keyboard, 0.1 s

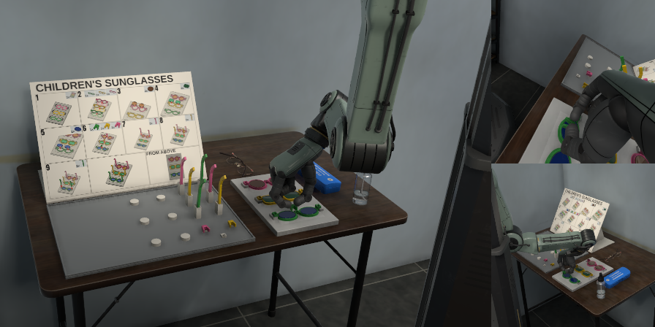R 149 678 1196, 4 99 -13, -93 -1 -37, 0, tips 23 42 129, 25 68 131, 8 54 76, -14 51 68. Base. Camera 722, 3 43 90, 100 -6 0

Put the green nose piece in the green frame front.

> d4 f2 w4 x1
